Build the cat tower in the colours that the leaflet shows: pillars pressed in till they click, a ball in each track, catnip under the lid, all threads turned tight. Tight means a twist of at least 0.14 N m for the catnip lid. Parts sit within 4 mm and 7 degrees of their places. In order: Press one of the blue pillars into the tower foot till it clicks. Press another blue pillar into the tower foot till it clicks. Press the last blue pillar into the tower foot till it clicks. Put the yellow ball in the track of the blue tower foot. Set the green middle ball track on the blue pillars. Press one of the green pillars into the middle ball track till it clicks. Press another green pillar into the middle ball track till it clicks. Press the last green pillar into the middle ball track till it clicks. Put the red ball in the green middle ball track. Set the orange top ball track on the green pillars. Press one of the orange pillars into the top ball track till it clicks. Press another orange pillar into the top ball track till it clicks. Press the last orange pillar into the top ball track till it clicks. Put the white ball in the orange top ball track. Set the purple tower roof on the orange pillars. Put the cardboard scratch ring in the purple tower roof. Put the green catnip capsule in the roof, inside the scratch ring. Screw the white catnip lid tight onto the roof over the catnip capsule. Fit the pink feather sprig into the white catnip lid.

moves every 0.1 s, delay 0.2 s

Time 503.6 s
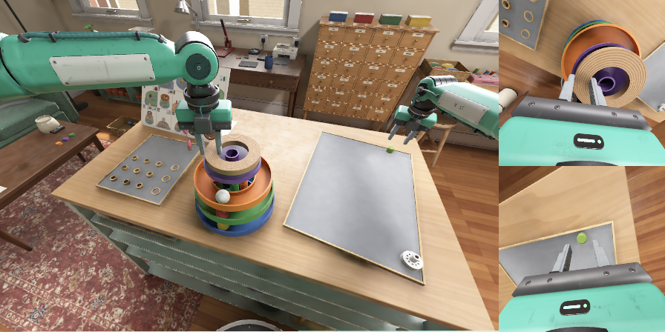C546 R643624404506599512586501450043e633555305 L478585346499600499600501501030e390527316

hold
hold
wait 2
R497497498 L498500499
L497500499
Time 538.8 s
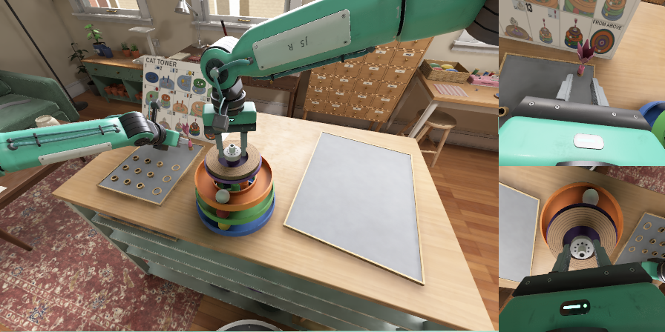C546 R491588348501600500400501501044e573501316 L440618401525570566594500465036e362558299

R501500499500557500500
R501500499500558500500
R501500499500556500500
R501500498500552500500
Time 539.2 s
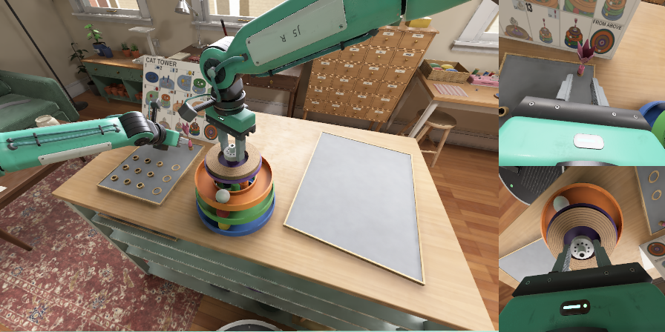C546 R491588348501600500433500574044e567492310 L440618401525570566594500465036e363558299

R501500498500538500512
R501500499500519500500
hold
hold
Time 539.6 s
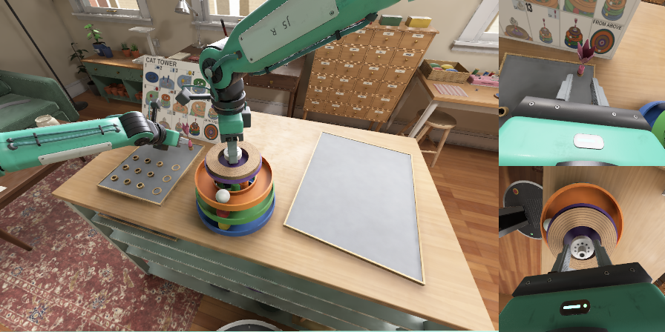C546 R491588348501600500491500600055e560486304 L440618401525570566594500465036e363558299

R501499498500489500500
R501499498500471500500
R501499499500455500500
R502499500500446500500
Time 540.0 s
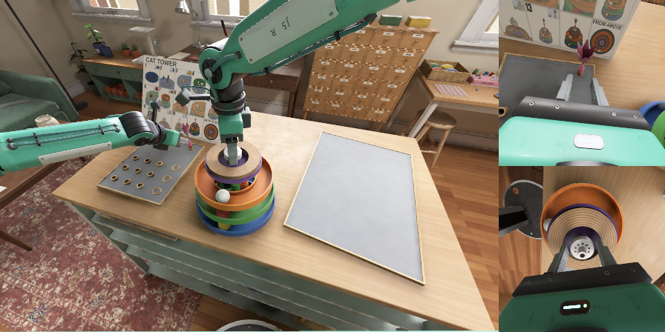C546 R491588348501600500482500598056e560486304 L440618401525570566594500465036e363558299

R502499500500443500500e517520517
R501499499500443500500
R500499498500443500500
R501499498500442500500
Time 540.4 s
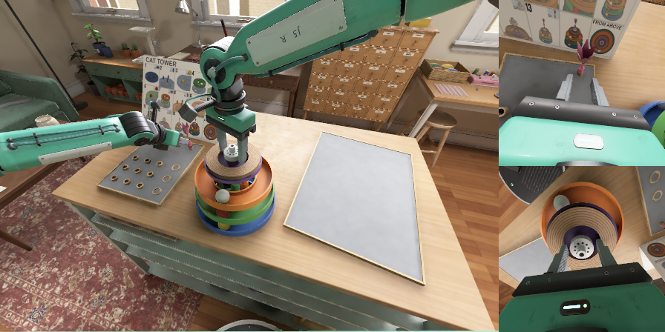C546 R491588348501600500418501558056e567493310 L440618401525571566594500465036e362557299

R502499499500442500500
R502499499500442501500e511521513
R501500499500443501500
R501500499500443500500
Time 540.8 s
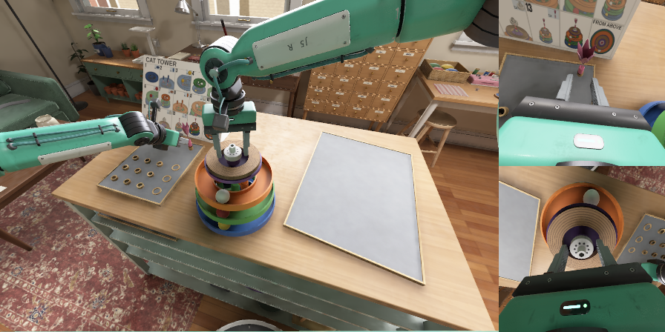C546 R491588348501600500402501479056e573501317 L440618401525570566594500465036e362557299

R501499499500442500500
R501499499500442500500e506519509
R502499499500443500500
R501499498500443500500
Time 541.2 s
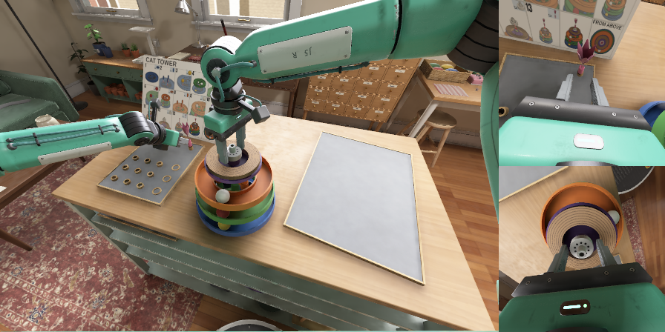C546 R491588348501600500450500413056e578510321 L440618401525570566594500465036e362557299

R501499499500442500500e504518508
R501500499500442500500
R501499499500442500500
R502499499500442500500e503516506
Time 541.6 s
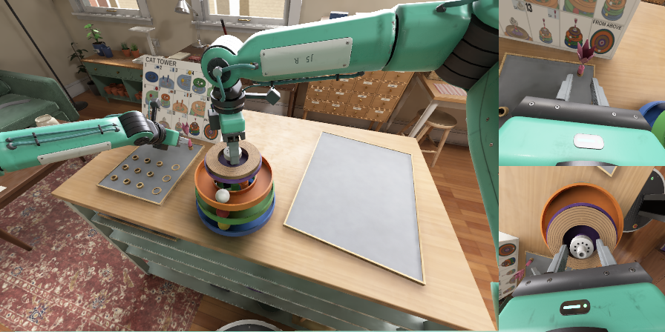C546 R491588348501600500530500405056e580516324 L440618401525570566594500465036e362557299

R501499499500443500500
R501499499500443500500
R501500499500444500500e501514505
R501500499500447500500
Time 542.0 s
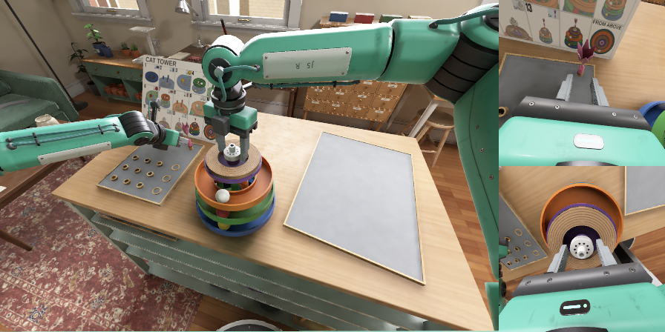C546 R491588348501600500591499458056e581523326 L440618401525570566594500465036e362557299

R501499498500460500500
R501499499500480500500
hold
R501499499
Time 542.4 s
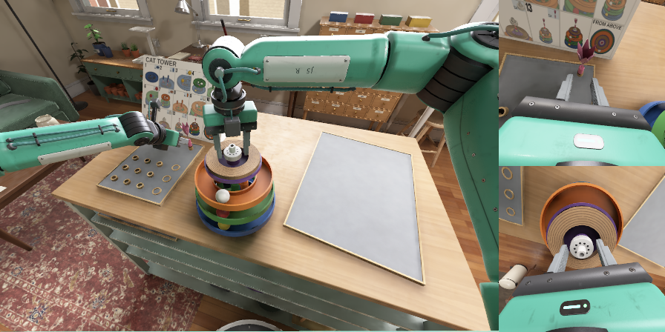C546 R491588348501600500598499522056e582528328 L440618401525570566594500465036e362557299

hold
R501499498500501500486
hold
R501499499
hold
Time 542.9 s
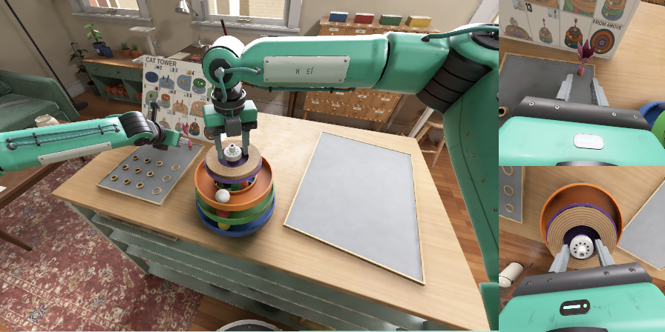C546 R491588348501600500597499522045e582528328 L440618401525570566594500465036e362557299

R501499499501512500500
R501499499501533500497
R501499499500549501506e498489497
R501499499500556501500
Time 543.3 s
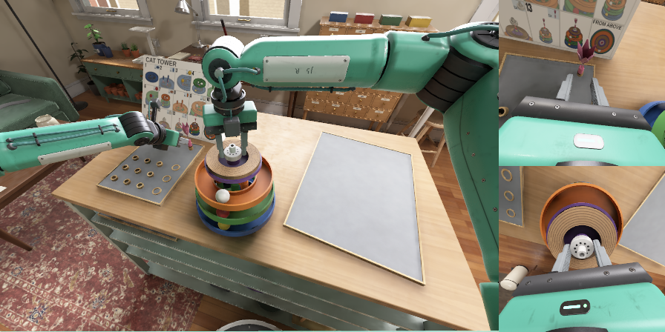C546 R491588348501600500599499510045e582528328 L440618401525570566594500465036e362557299

R501499499500557500500
R501500499500557500500
R501499499500558500500e496486495
R501499499501558501500
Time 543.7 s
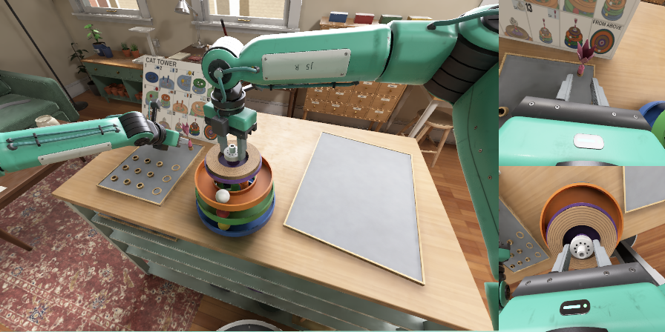C546 R491588348501600500577499436045e581523327 L440618401525570566594500465036e362558299

R501500499501558501500
R501500499500558500500e494485494
R501500499500558500500
R501500499501558500500
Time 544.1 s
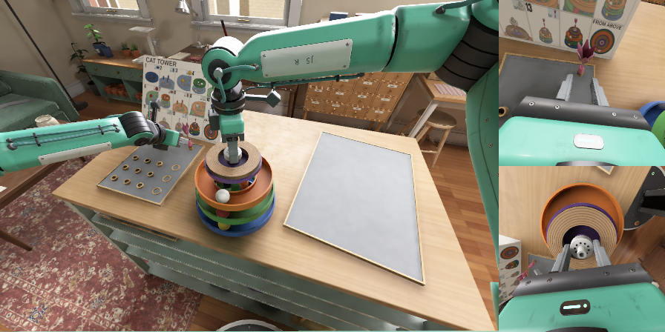C546 R491588348501600500505500400045e580517324 L440618401525570566594500465036e362558299

R501500498501557500500e493483492
R501500499500557500500
R501500499500557500500
R501500499500557500500e489482490
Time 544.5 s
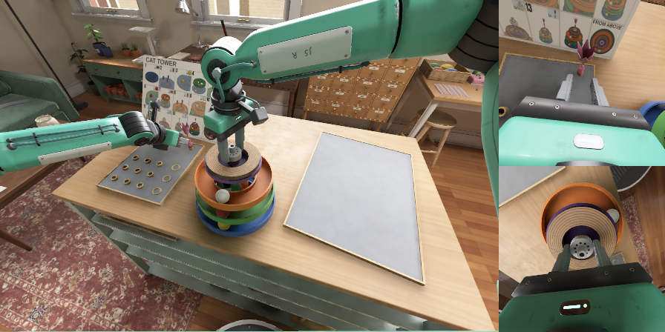C546 R491588348501600500430501429045e577509321 L440618401525570566594500465036e362557299

R501500499501551500500
R501500499501542500500
R501500499500534500500
R501500499500527500500
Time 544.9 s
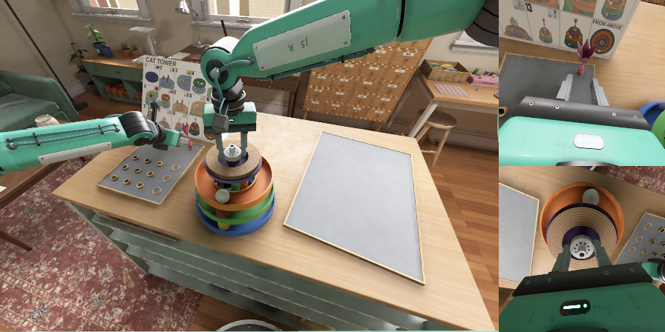C546 R491588348501600500400501497045e573501317 L440618401525570566594500465036e362557299

R501500499500521500500
R501500498500517500500
R501500498500515500500
R501500499500515500500
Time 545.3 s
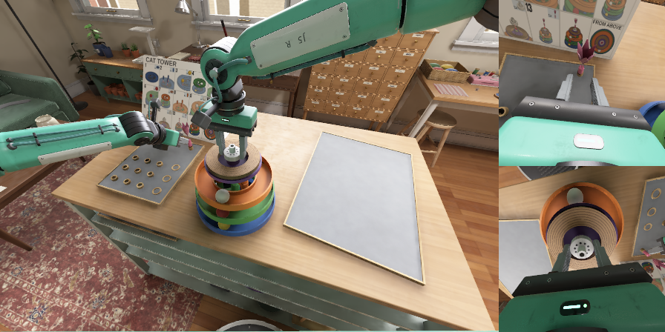C546 R491588348501600500406500534045e571497314 L440618401525570566594500465036e362557299

R501500499500514500500
R501500498500514500500
R501500498500514500500
R501500499500515500500
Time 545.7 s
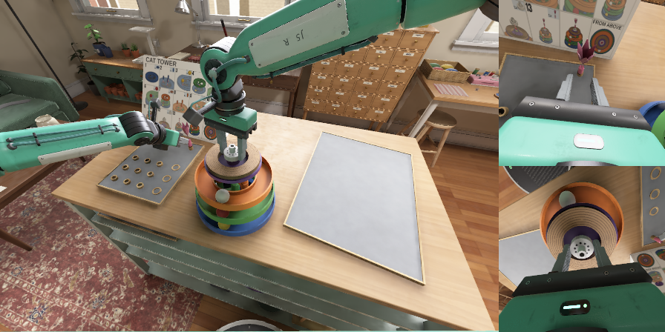C546 R491588348501600500415500553045e569495312 L440618401525570566594500465036e362557299

R501500499500513500500
R501499499500500500500
hold
hold
